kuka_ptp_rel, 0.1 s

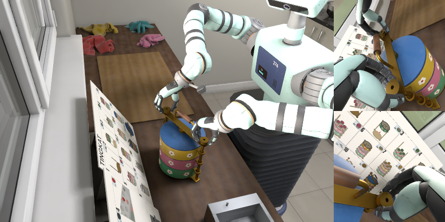R joints 118 24 -94 82 101 -88 119, 552 71 212, -1 0 -100, 100 -10 -1, 25, tips 11 20 105, 18 57 105, 4 57 105. L joints 104 92 -95 116 125 -48 -1, 476 247 212, -1 -1 -100, -63 78 0, 24, tips 14 -21 104, 18 -58 106, 3 -56 106. Torso joints 222. Base. Camera 777 778 796, -24 -75 -62, -96 26 5

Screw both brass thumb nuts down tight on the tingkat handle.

R: PTP_REL {A1 -1.90, A2 1.97, A3 1.96, A4 1.58, A5 -2.71, A6 3.36, A7 -7.26}
R: GRIP(30.6)
R: SET_thumb({thumb_x -0.1, thumb_y -2.0, thumb_z 0.0})
R: SET_index({index_x 0.0, index_y 2.6, index_z 0.1})
R: SET_middle({middle_x 0.0, middle_y 2.5, middle_z 0.1})
L: PTP_REL {A1 3.42, A2 0.18, A3 -3.45, A4 2.19, A5 -7.60, A6 0.94, A7 12.02}
L: GRIP(30.0)
L: SET_thumb({thumb_x 0.0, thumb_y 2.4, thumb_z 0.0})
L: SET_index({index_x -0.5, index_y -2.5, index_z 0.0})
L: SET_middle({middle_x 0.0, middle_y -3.1, middle_z 0.1})
